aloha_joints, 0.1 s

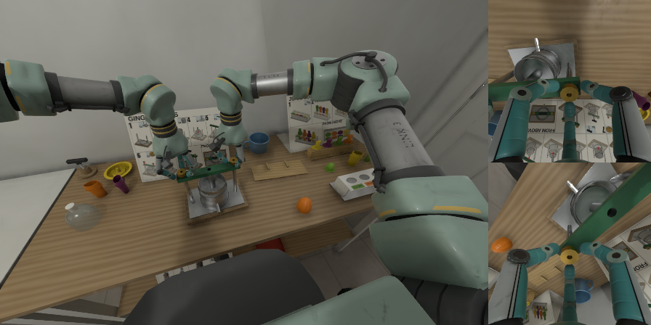R joints 110 24 -108 92 -101 96 -160, 520 -103 211, 0 0 -100, 96 27 0, 38, tips 0 -27 146, 23 14 147, -23 14 147. L joints 117 17 -119 93 -88 84 158, 511 73 211, 0 0 -100, -46 89 0, 38, tips 0 28 146, 24 -13 146, -23 -13 146. Torso joints 403. Base. Head -16 43. Camera 107 -23 593, 70 -20 -69, -27 -96 0
[2.050, 0.302, -2.077, 1.619, -1.536, 1.462, 2.750, 0.27, 0.000, 0.028, 0.146, 0.024, -0.013, 0.146, -0.023, -0.013, 0.146, 1.922, 0.415, -1.886, 1.612, -1.764, 1.675, -2.801, 0.27, 0.000, -0.027, 0.146, 0.023, 0.014, 0.147, -0.023, 0.014, 0.147, 0.403, 0.000, 0.000, 0.000, -0.278, 0.753]

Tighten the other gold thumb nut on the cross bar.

[2.049, 0.302, -2.077, 1.618, -1.536, 1.462, 2.747, 0.22, 0.000, 0.024, 0.146, 0.021, -0.012, 0.146, -0.020, -0.012, 0.146, 1.922, 0.415, -1.886, 1.611, -1.764, 1.675, -2.799, 0.21, 0.000, -0.023, 0.147, 0.018, 0.011, 0.147, -0.019, 0.012, 0.147, 0.403, 0.000, 0.000, 0.000, -0.280, 0.753]
